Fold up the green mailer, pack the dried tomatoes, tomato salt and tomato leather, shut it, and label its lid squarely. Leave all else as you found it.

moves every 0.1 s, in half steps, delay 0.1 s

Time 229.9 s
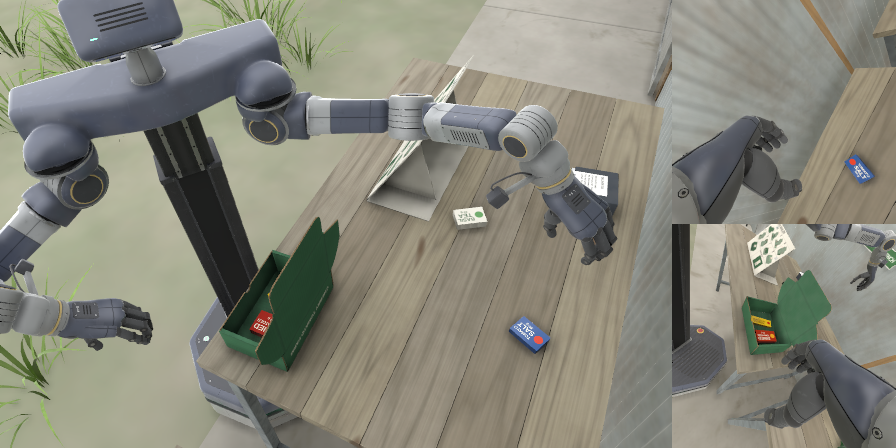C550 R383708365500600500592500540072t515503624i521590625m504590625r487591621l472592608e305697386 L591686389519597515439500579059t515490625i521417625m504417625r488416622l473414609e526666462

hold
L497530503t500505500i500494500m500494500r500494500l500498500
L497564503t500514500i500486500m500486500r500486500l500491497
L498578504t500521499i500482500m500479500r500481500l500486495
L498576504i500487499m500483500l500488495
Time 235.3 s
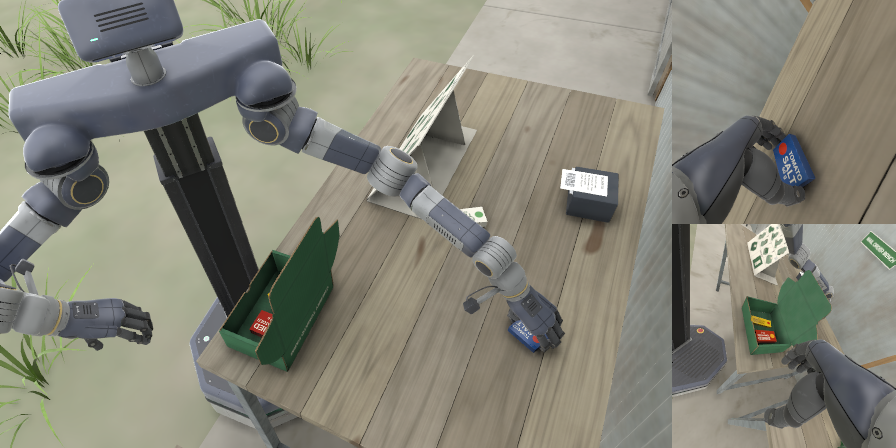C550 R383708365500600500592500540072t515503624i521590625m504590625r487591621l472592608e305697386 L590769390519597515439500579073t516500624i521412625m504413625r488413622l473424609e517706463

Lt500484501i500508500m500503500
Lm500504499
Lm500505499
Lr500502500
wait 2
L497464503
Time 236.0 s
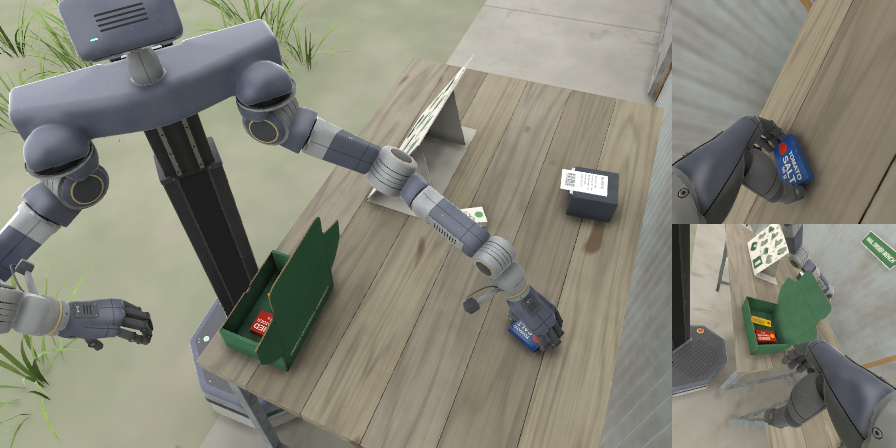C550 R383708365500600500592500540072t515503624i521590625m504590625r487591621l472592608e305697386 L590769390519597515439499579070t515498625i521413625m504413625r488417622l473416609e517706463

L497428503498502499500e515478521
L493408501498510499500e517470527
L486404503500518500500e516472524
L482400501500524500500e517470522
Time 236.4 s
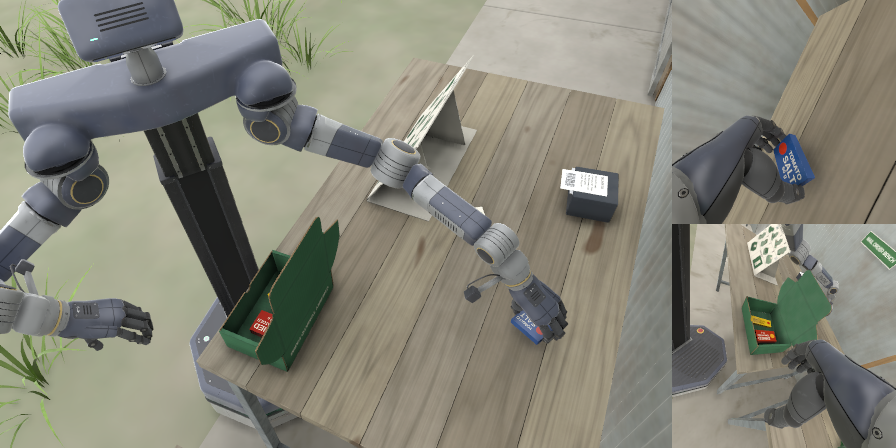C550 R383708366500600500592500540072t515503624i521590625m504590625r487591621l472592608e305697386 L589754390520597514443500582070t515498625i521413625m504413625r488418622l473416609e520701470

L480402501500528500500e516468519
L480402501500530500500e515464515
L480400502500530500500
L480398502502530501500
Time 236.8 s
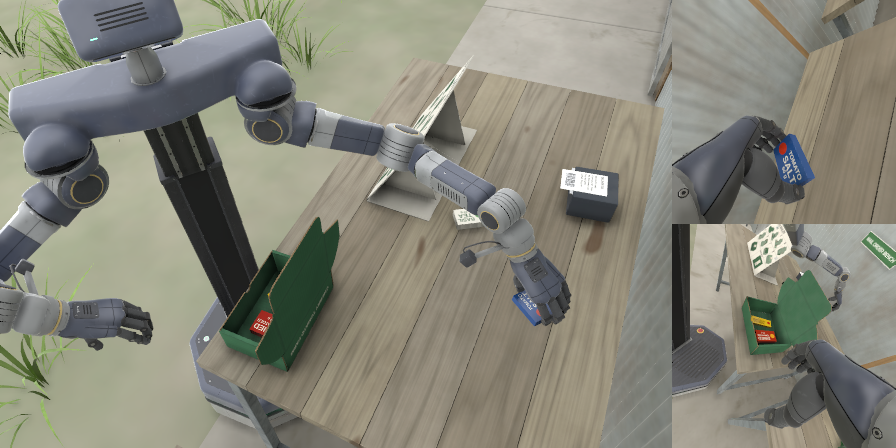C550 R383708365500600500592500540072t515503624i521590625m504590625r487591621l472592608e305697386 L585732390523597509462501592070t515498625i521413625m504413625r488418622l473416609e523694474

L478400502501530503500
L478400500499528502500
L480400501500528500500e513446490
L478402502500530500500e511444489
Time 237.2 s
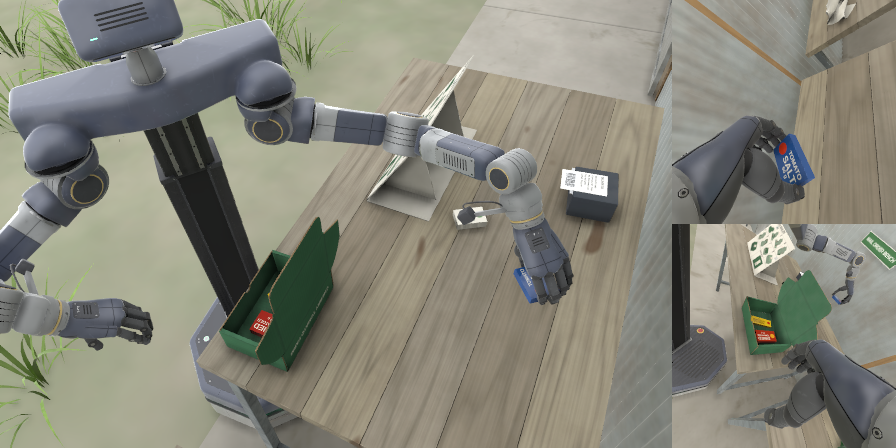C550 R383708365500600500592500540072t515503624i521590625m504590625r487591621l472592608e305697386 L581710389524597504484500599070t515498625i521413625m504413625r488418622l473416609e526683473

L473404502500530500500e508448486
L461410501500532500500e505454487
L446420499500534500500
L429442499500534500500
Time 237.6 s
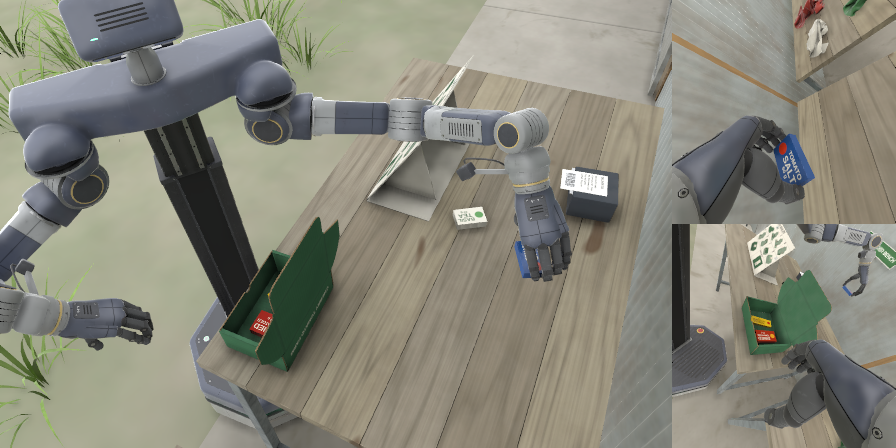C550 R383708366500600500592500540072t515503624i521590625m504590625r487591621l472592608e305697386 L572688389525597497512500599070t515498625i521413625m504413625r488418622l473416609e527674472

L416462498499534502500
L408480499499532502500
L401492498502530501500e499514508
L399498498502528501500e499512508
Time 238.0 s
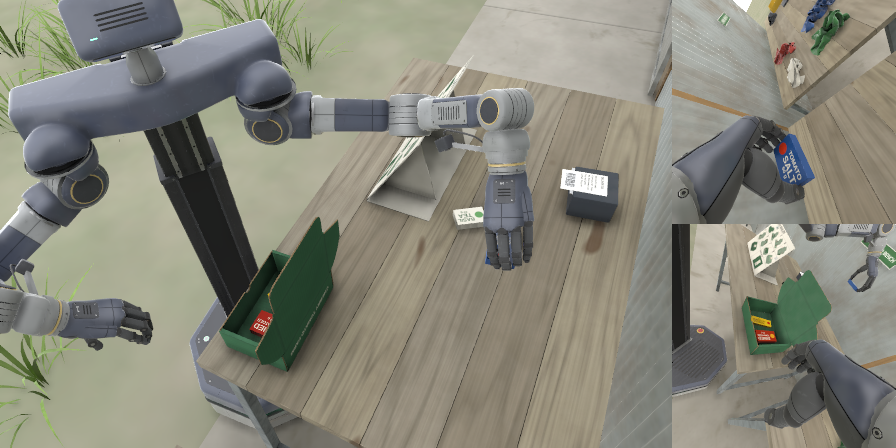C550 R383708366500600500592500540072t515503624i521590625m504590625r487591621l472592608e305697386 L555683388523597492533500594070t515498625i521413625m504413625r488418622l473416609e527675473

L399498498500528500500e498518499
L399500498499530502500e498518495
L400500496499530502500e498514488
L400500496502530501500e498512484
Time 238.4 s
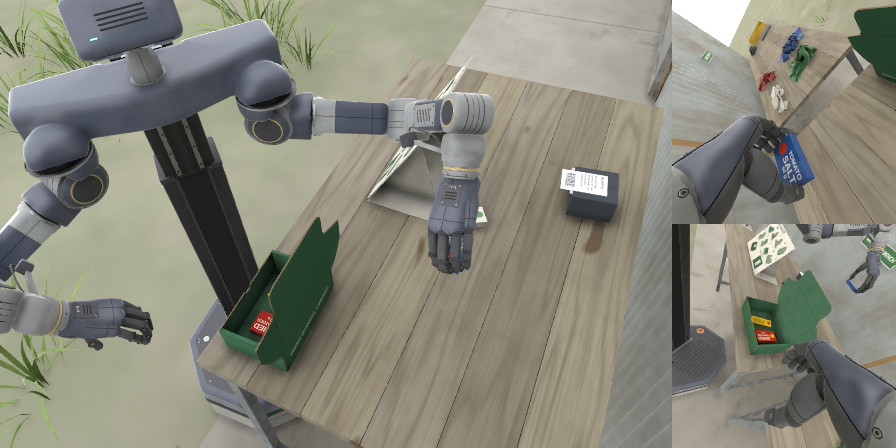C550 R383708366500600500592500540072t515503624i521590625m504590625r487591621l472592608e305697386 L530683387521597486556500583070t515498625i521413625m504413625r488418622l473416609e527679473

L399500498502530501500e498512480
L398498497499528502500e498510480
L399498498499528502500e497508475
L400498496500530500500e497504466
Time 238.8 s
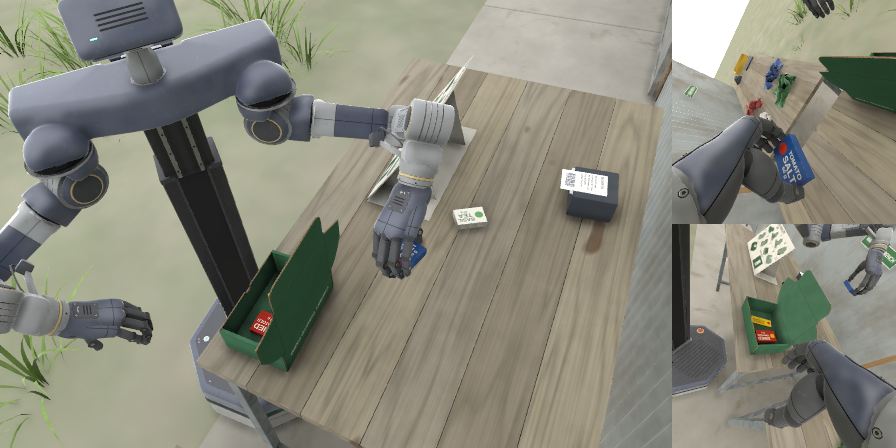C550 R383708365500600500592500540072t515503624i521590625m504590625r487591621l472592608e305697386 L508683386517597482573500568070t515498625i521413625m504413625r488418622l473416609e526681469

L402498496500530500500e496504464
L402500496501530503500e494502461
L399500498501530503500e492500456
L399498498500528500500e492494451
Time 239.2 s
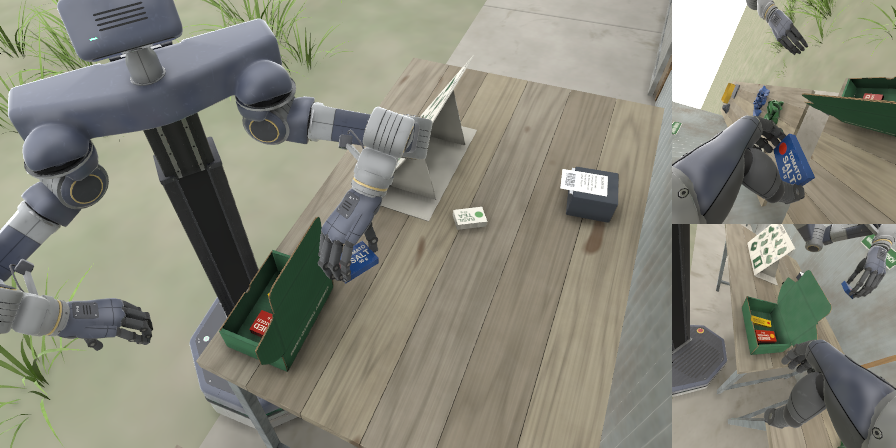C550 R383708365500600500592500540072t515503624i521590625m504590625r487591621l472592608e305697386 L486683384512597479587500550070t515498625i521413625m504413625r488418622l473416609e525681460

L408498497500526500500e490494451
L444498499500518500500
L482498501
L500500504499500502500
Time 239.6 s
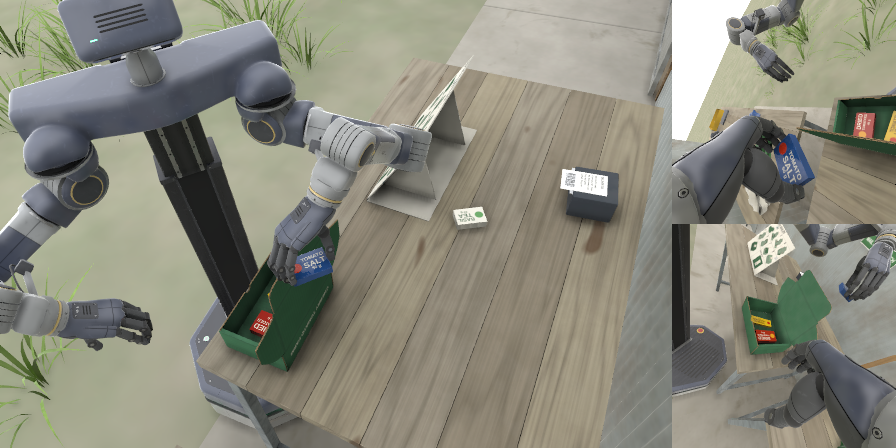C550 R382708365500600500592500540072t515503624i521590625m504590625r487591621l472592608e305697386 L473683383510597478593499538070t515498625i521413625m504413625r488418622l473416609e524680453

hold
L501498503
B498497506
B495491517
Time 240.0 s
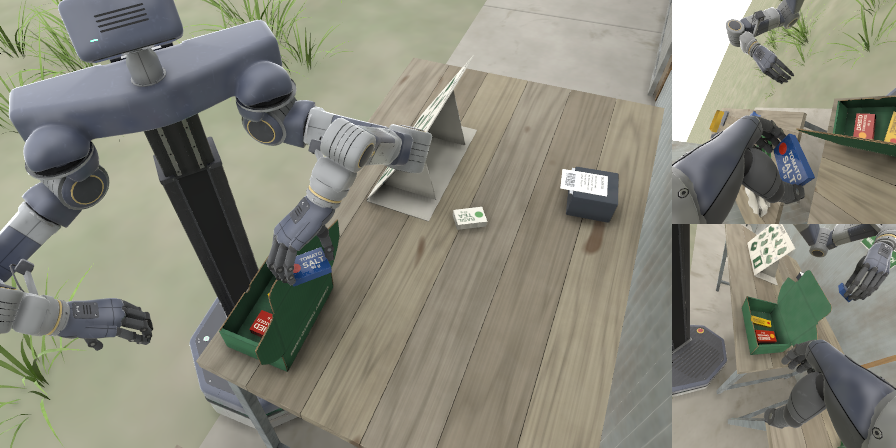C550 R383708365500600500592500540072t515503624i521590625m504590625r487590621l472592608e305697386 L473683384509597478592500538070t515498625i521413625m504413625r488418622l473416609e523680454

B491485529
B487480540
B484475549
B482470558
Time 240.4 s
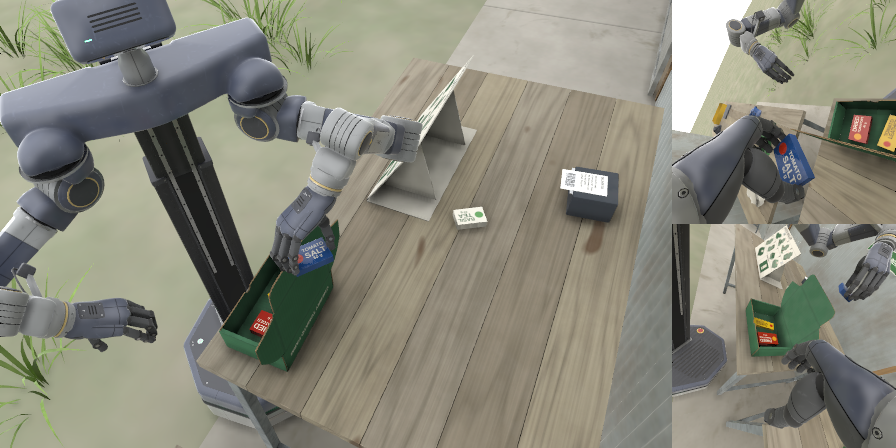C550 R386708366500600500586500551072t515503624i521590625m504590625r487591621l472592608e306697377 L473683395512597479587500549070t515498625i521413625m504413625r488418622l473416609e515680470

B481466565
Lt499488500i499508500r501500500 B480463570
B479462574
B478461576
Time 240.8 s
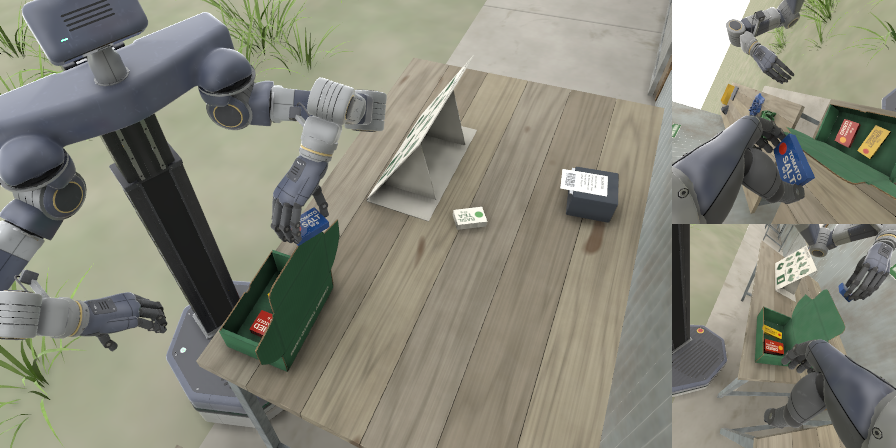C550 R390708368500600500575500566072t515503624i521590625m504590625r487591621l472592608e310697361 L471683412515597482577500564070t515498625i521413625m504413625r488418622l473416609e494680497

B478461576
B478462573
B480465569
Lt501487500 B481468563
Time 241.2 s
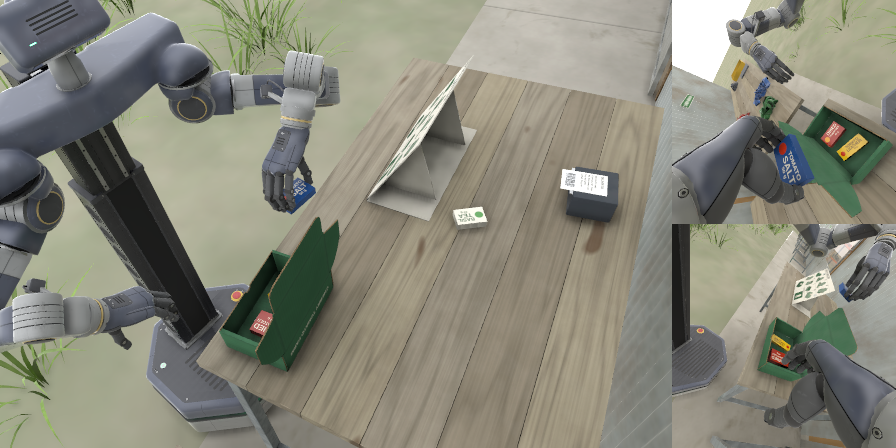C550 R394708371500600500558500581072t515503624i521590625m504590625r487591621l472592608e318697346 L463683432519597486560500580070t515498624i521413625m504413625r488418622l473416609e467680520

B483471556
B486476547
B489481537
B492487526
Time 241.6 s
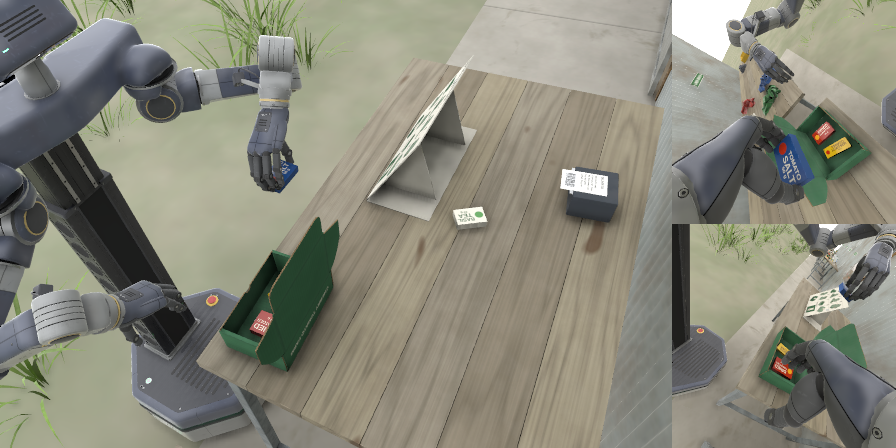C550 R397708373501600500544500590072t515503624i521590625m504590625r487591621l472592608e325697338 L454683445522597489546500589070t515498624i521413625m504413625r488418622l473416609e447680532

B496493514
hold
hold
hold
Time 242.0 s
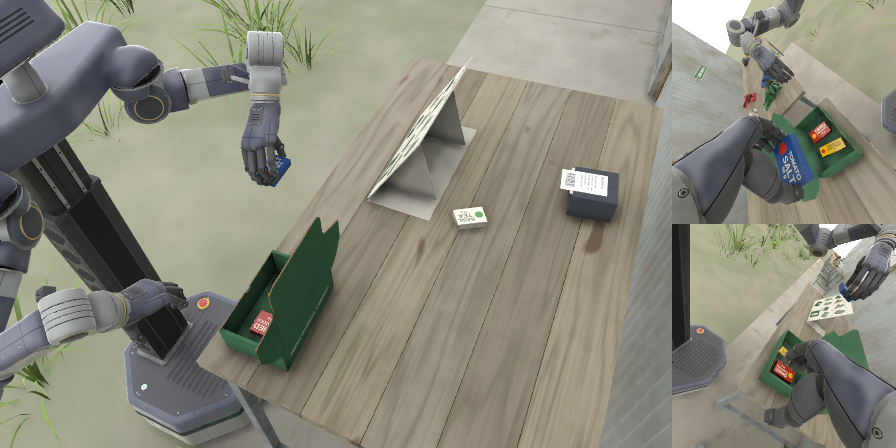C550 R398708373500600500541500591072t515503624i521590625m504590625r487591621l472592608e327697336 L453683447522597490543500590070t515498624i521413625m504413625r488418622l473416609e443680533

hold
hold
hold
hold
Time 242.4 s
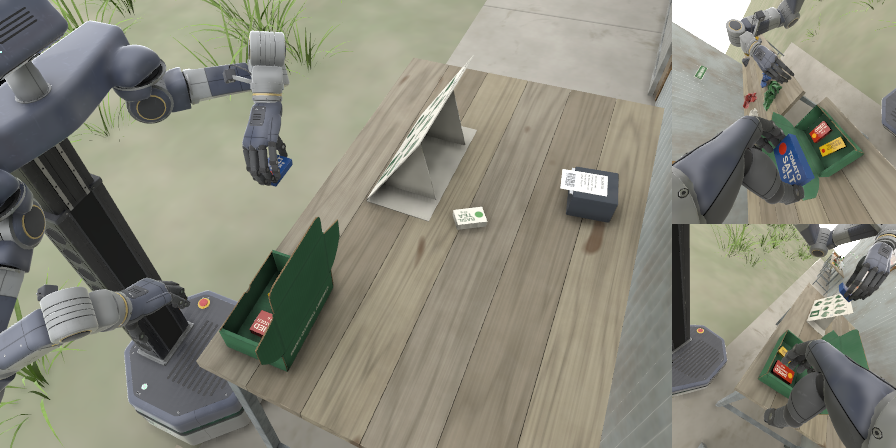C550 R398708374500600500541500591072t515503624i521590625m504590625r487591621l472592608e327697336 L453683448522597490543500590070t515498624i521413625m504413625r488418622l473416609e443680533

hold
L493530477
L486562451
L481574441
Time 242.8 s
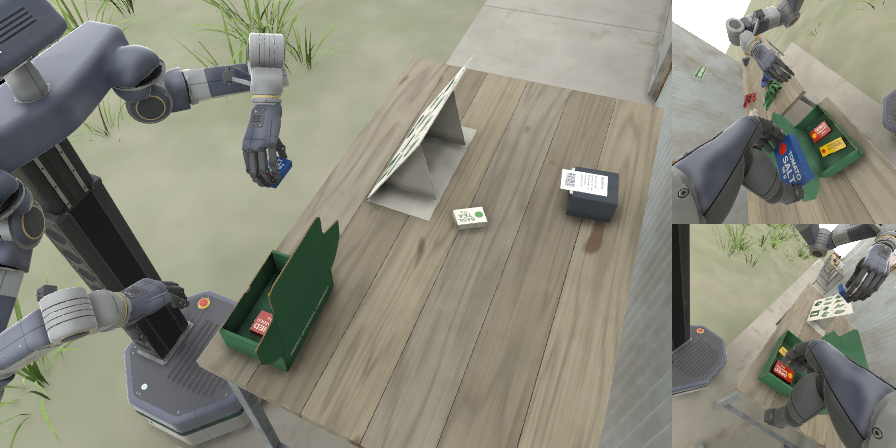C550 R398708374500600500541500591072t515503624i521590625m504590625r487591621l472592608e327697336 L452688444522597490543500590070t515498624i521413625m504413625r488418622l473416609e444684530

L481572441e503534470
L482572442e502532472
L482572444t502488501r499500500e501534469
L482572444e500534462
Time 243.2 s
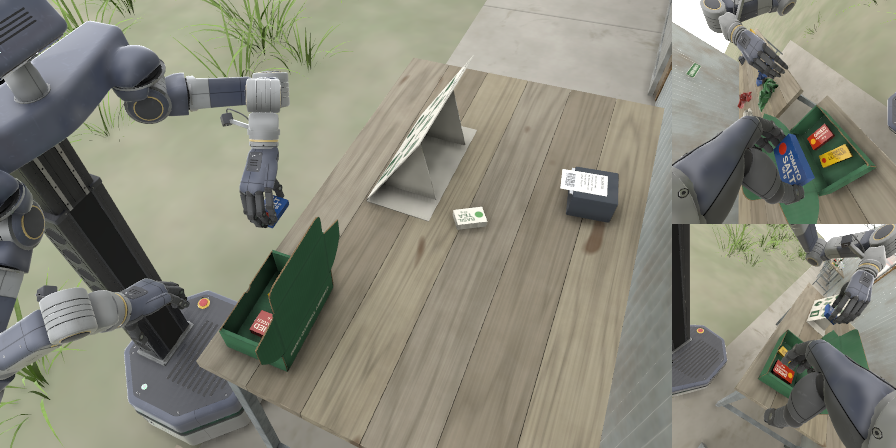C550 R398708373500600500541500591072t515503624i521590625m504590625r487591621l472592608e327697336 L448704431522597490543499590070t515498624i521413625m504413625r488418622l473416609e444692524

L482572444e498534463
L483572441e498532463
L483572441t499487500e497530461
L482572444
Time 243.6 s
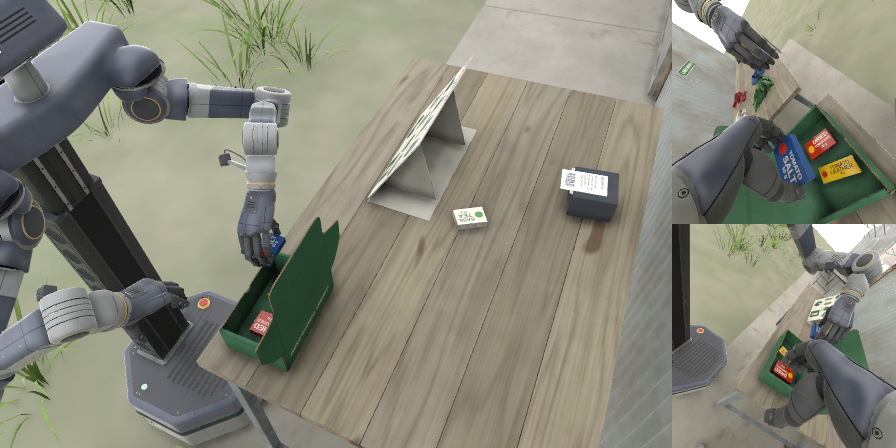C550 R398708373500600500541500591072t515503624i521590625m504590625r487591621l472592608e327697336 L445721417522597490543500590070t517498625i521413625m504413625r487418622l473416609e444699515

L483572446
L484572448
L487576453
L494584468e483532479
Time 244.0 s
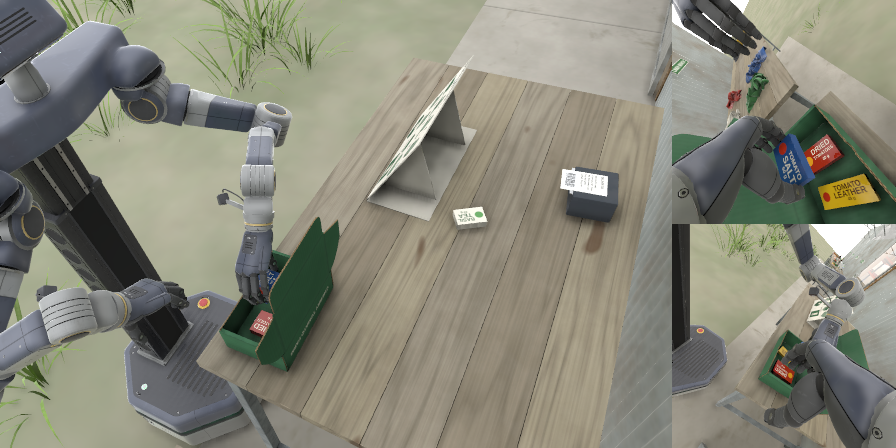C550 R398708373500600500541500591072t515503624i521590625m504590625r487591621l472592608e327697336 L442737405522597490543499590070t516498625i521413625m504413625r487418622l473416609e442706506

L499588483e479534492
L500582496e478534500
L501572502e479530503
L502552504e486522502
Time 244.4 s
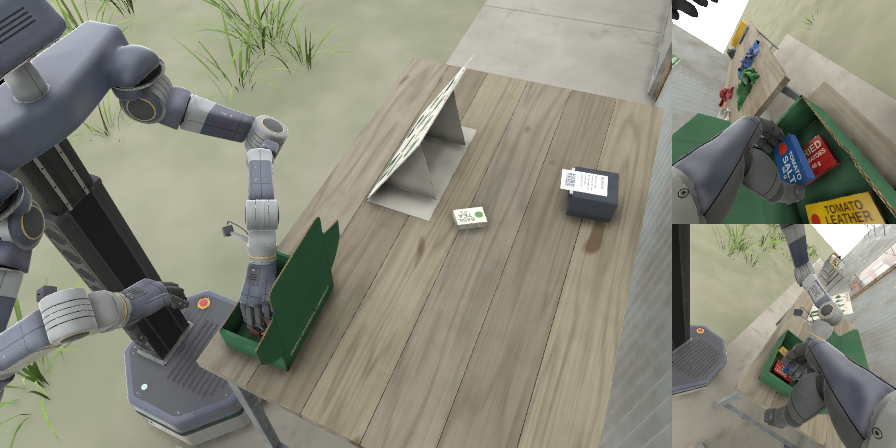C550 R398708373500600500541500591072t515503624i521590625m504590625r487591621l472592608e327697336 L441758401522597490543500590070t516498625i521413625m504413625r487418622l473416609e437713505

L499534503e489514501
L498518501
L499504503
hold
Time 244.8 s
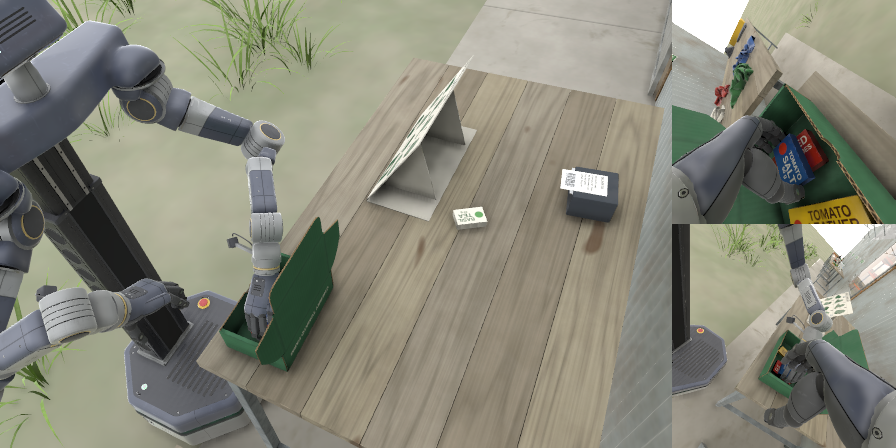C550 R398708373500600500541500591072t515503624i521590625m504590625r487591621l472592608e327697336 L441763401522597490543500590070t516498625i521413625m504413625r487418622l473416609e436715505

hold
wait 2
L499500503t499488500r501500500
L500500504
L500500504500498500500
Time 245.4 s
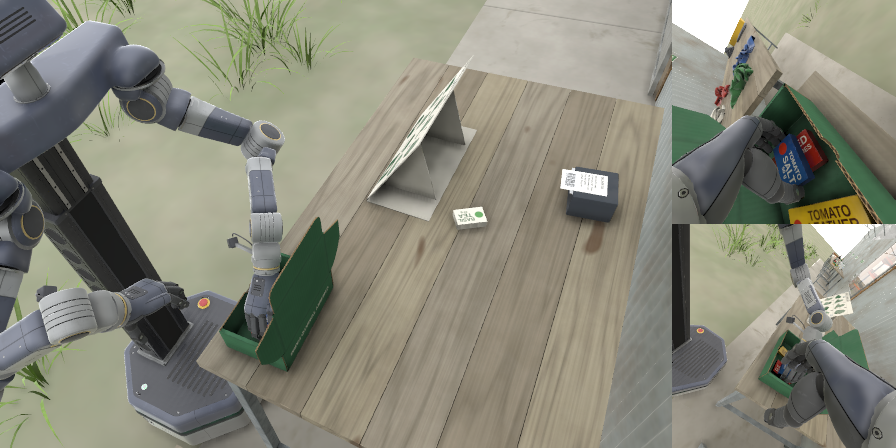C550 R398708373500600500541500591072t515503624i521590625m504590625r487591621l472592608e327697336 L441763401522597490543500590070t515498624i521413625m504413625r487418622l473416609e435715506

hold
hold
Rt500501500
Rt517510501i501509499m500504501r500501500
Rt543531495i502527492m500517501r500509500l499503499
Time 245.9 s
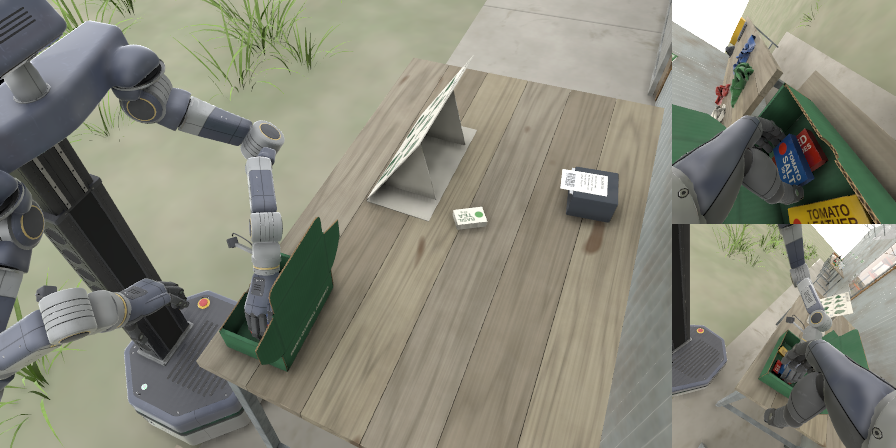C550 R398708373500600500541500591072t516503624i521590625m504590625r487591621l472592608e327697336 L442763401522597490542500591070t514498624i521413625m504413625r488417621l473416609e435715506

Rt555556479i504540482m500540494r498529495l495512494
Rt537573461i504536480m500548485r497538488l491523485
Rt497573454i503522484m500537482r496540479l490526480
Rt485545469i502510492r497525483l493519484
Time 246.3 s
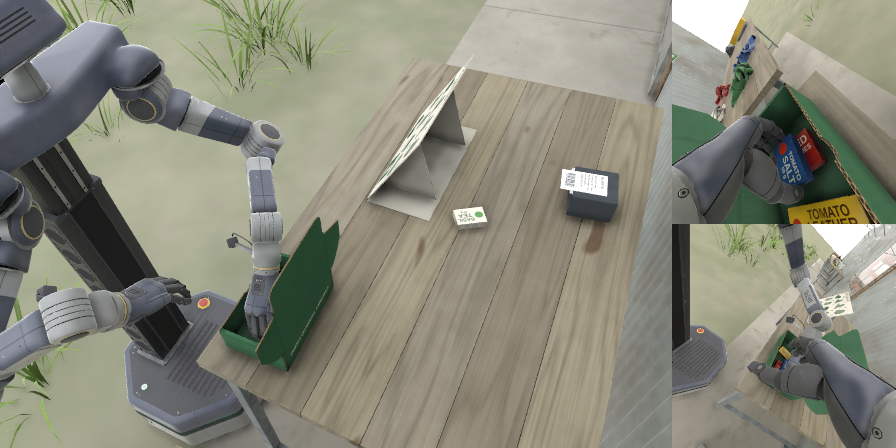C550 R398708373500600500541500591051t577569597i525633607m504637617r485625614l466607601e327697336 L442763401522597490542500591070t514498624i521413625m504413625r488417621l473416609e435715506

Rt484521486i501507492m500510491r498513488 Lt501488500
Rt493507495i501505494m500508492r499505495l498504495
R499496503t495504498l499501499 Lt501491500i500506500m500503500
R499486507507502501500t497501500 Lt500497500i500502500m500501500
